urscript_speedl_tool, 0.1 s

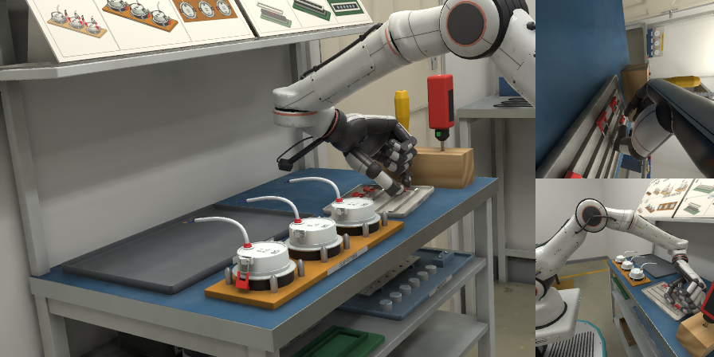R 248 358 1406, 65 71 -27, 43 -5 90, 10, tips 24 44 155, 25 90 157, 9 62 105, -14 57 94, -30 56 85. Base. Camera 372, -2 22 98, 100 9 0

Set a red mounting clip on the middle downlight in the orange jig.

speedl(in_tool([0.000, 0.000, 0.000, 0.00, 0.00, 0.00]), a=5)
rq_move(244)
set_thumb([-0.004, 0.027, 0.000])
set_index([0.006, -0.028, 0.001])
set_middle([0.000, 0.000, 0.000])
set_ring([0.000, 0.000, 0.000])
set_little([0.000, 0.000, 0.000])
set_base([0.000, 0.000, 0.00])
